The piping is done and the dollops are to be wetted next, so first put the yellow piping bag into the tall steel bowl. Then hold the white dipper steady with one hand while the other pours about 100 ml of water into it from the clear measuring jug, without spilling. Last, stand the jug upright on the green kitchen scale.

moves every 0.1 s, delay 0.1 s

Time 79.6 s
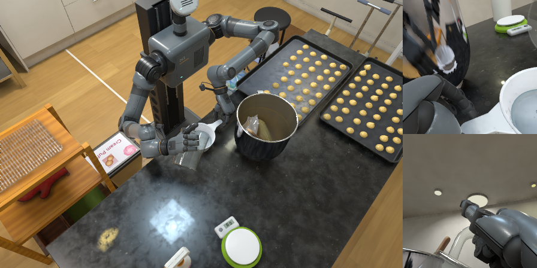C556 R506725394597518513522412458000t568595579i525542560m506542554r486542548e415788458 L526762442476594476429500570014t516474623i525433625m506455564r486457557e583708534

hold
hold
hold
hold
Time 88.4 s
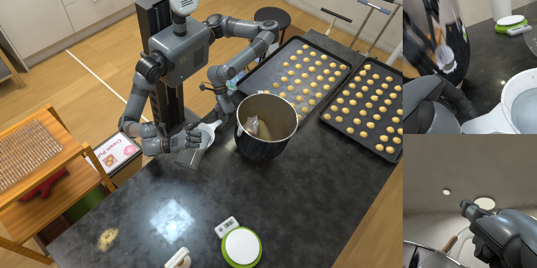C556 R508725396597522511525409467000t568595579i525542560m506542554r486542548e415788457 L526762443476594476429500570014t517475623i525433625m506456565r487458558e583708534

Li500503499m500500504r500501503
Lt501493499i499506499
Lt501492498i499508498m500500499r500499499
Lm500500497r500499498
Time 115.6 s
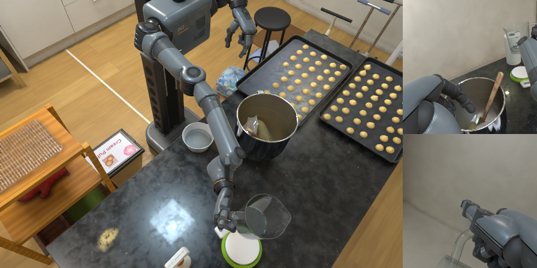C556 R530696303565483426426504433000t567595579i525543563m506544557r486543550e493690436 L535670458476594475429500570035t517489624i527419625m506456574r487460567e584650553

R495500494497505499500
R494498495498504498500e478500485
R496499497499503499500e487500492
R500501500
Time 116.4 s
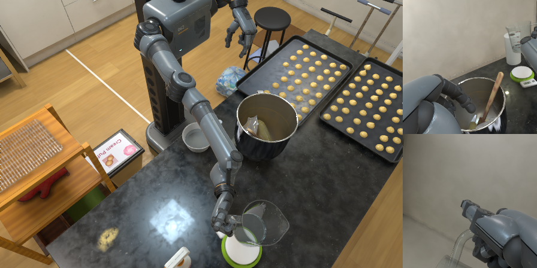C556 R529697301561480423422502437000t567595579i525542563m506544557r486542550e484691430 L535670458476594475429500570035t517489624i527419625m506456574r487460567e584650553

R499499500
hold
hold
hold
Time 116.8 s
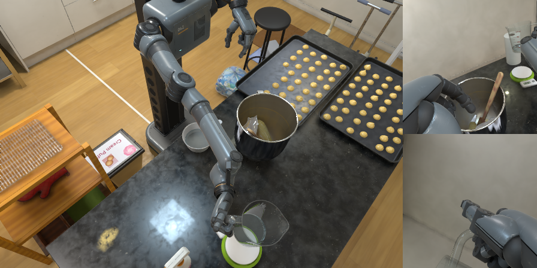C556 R529697301561480423422502437000t567595579i525542563m506544557r486542550e484691430 L535670458476594476429500570035t517489624i527419625m506456574r487460567e584650553

R500501500 L500502501
R500506500 L500506501
R500511500e500511500 L500512501e500510500
R500517500e500516500 L500518500e500516500
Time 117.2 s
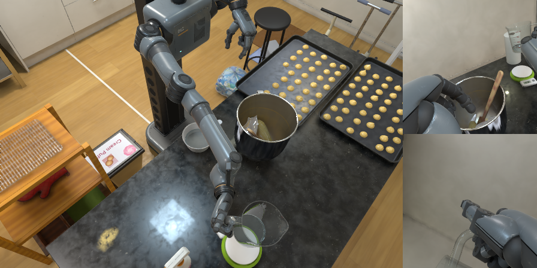C556 R529700301561480423422502437000t567595579i525542563m506544557r486542550e484693430 L535673458476594475429500570035t517489624i527419625m506456574r487460567e584652553

R500524501e500522500 L500524500e500522500
R500525500e501523500 L500525500e501523500
R500521500e501521501 L500522501e501521500
R500517501i500501496e500518500 L499518501e500518500
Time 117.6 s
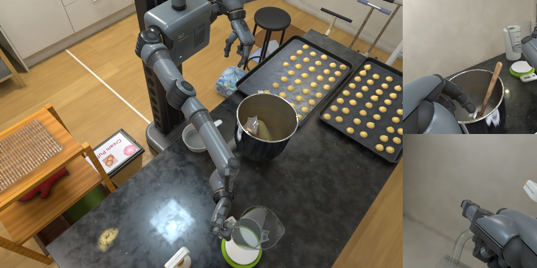C556 R528711300561480423422502437000t567595579i525542563m506544557r486542550e484704431 L535683458476594476429500570035t517489624i527419625m506456574r487460567e585662553

R500517501e500517500 L499518502e499518500
R500517501e500518500 L499518502e500519500
R500518501e500518500 L500519501e500519500
R501518500e500517500 L500518500e500519500
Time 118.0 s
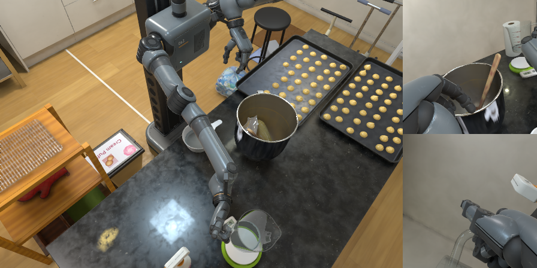C556 R529720301561480423422502437000t567595579i525542563m506544557r486542550e484712431 L535693458476594475429500570035t517489624i527419625m506456574r487460567e585670553

R500517500e500518500 L500517500e499518500
R499517501e500518500 L500518501e499519500
R500519501e500519500 L500520501e500520500
R500518501e500518500 L500519501e500519500
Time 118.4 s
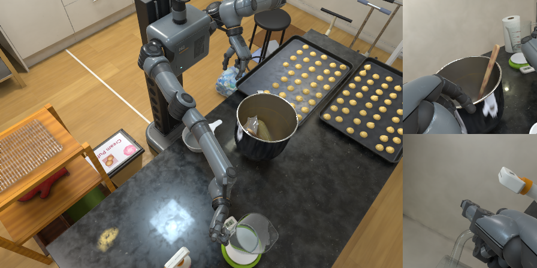C556 R529727301561480423422502437000t567595579i525542563m506544557r486542550e484720431 L535700458476594475429500570035t517489624i527419625m506456574r487460567e585679553

R500517500e500517500 L500517501e499518500
R501517500e500517500 L499517501e499518500
R499517500e500518500 L499518501e500518500
R499515501e500516500 L500517501e499518500
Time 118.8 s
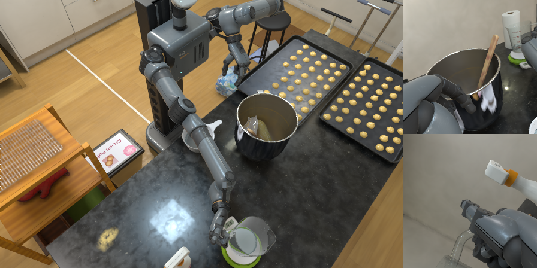C556 R528735301561480423422502437000t567595579i525542563m506544557r486542550e484729431 L535708458476594475429500570035t517489624i527419625m506456574r487460567e585687553

R500511501e499514499 L500512500e498517499
R501505501e499508499 L500505501e498510499
Ri500501496
hold
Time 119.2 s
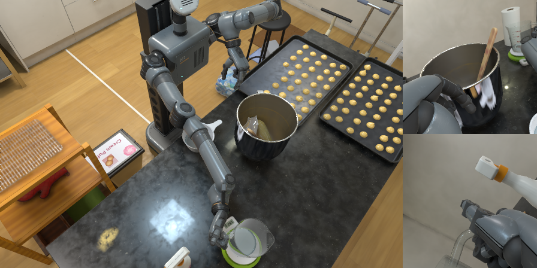C556 R529738301561480423422502437000t567595579i525542563m506544557r486542550e484732430 L535711459476594475429500570035t517489624i527419625m506456574r487460567e584691553

hold
R500500500m500502496 L500501500
hold
Ri500501502m500500502r500499503
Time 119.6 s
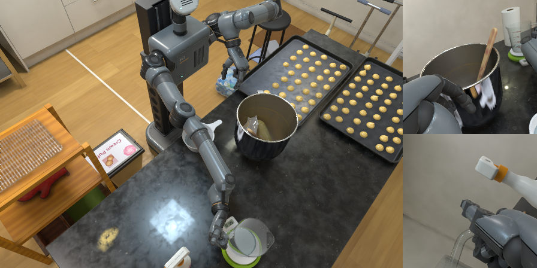C556 R529739301561480423422502437000t568595579i525542562m506543557r486542550e484732430 L535711459476594475429500570035t517489624i527419625m506456574r487460567e584691553

R500501501i500507522m500503525r501500524e508504505
R499503501i502527537m500526547r499518547e514508508
R499504503i502533535m500541547r498534547
R499504503501500501500i502527519r498533530
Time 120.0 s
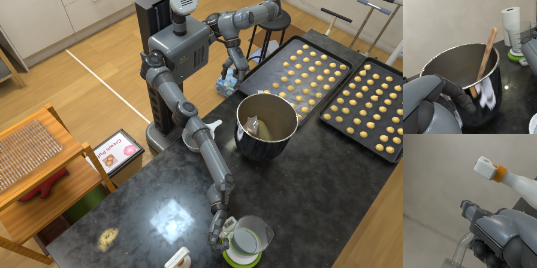C556 R528739301561480423422502437000t567595579i526563598m506563603r486555595e489735433 L535711459476594475429500570035t517489624i527419625m506456574r487460567e584692553

R499504503502500502500i501514506r498519509
R498504502503501503500i501509502m500508501r499511503
R498504502504501504500
R499504502504500504500
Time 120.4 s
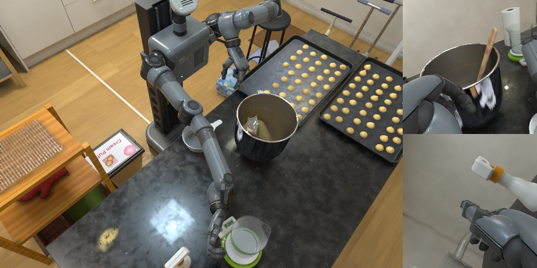C556 R527742302561487422422502438000t567595579i527580605m506585610r484579605e493736437 L535711459476594475429500570035t517489624i527419625m506456574r487460567e584692553

R499505502503500504500r500501500
R499504502503500504500
R498504502504500504500
R498504502504500503500
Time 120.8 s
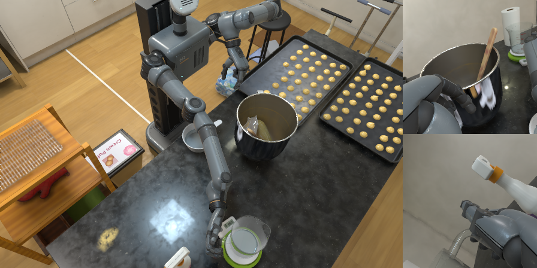C556 R527744303562494422422501438000t567595579i527581605m506585610r484579605e496734439 L535711459476594475429500570035t517489624i527419625m506456574r487460567e584692553

R499503502503500503500
R499503501503500503500
R500503501502500502500
R499501500501500501500
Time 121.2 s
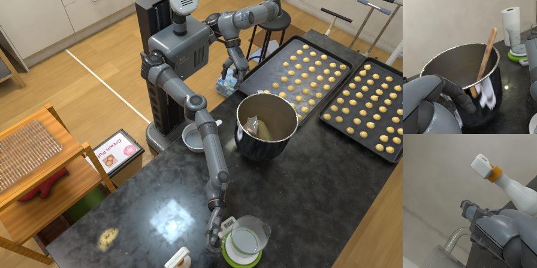C556 R527745303562499422422500438000t567595579i527581605m506585610r484579605e498732440 L535711459476594475429500570035t517489624i527419625m506456574r487460567e584692553

hold
hold
R500500501
hold
